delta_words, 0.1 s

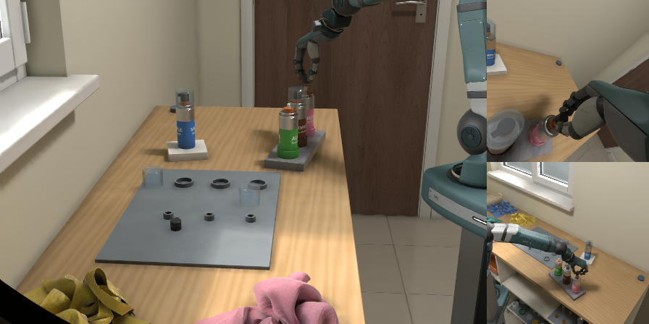R 163 424 1764, -8 100 -5, -54 0 84, 19, tips 15 28 124, 24 59 125, 7 66 125. Base. Camera 1411, 0 35 94, 100 1 0

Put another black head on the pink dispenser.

R right 1 down 4 away 1 tipaway 0 close 15t501508498i499496499m500496498 B500500500
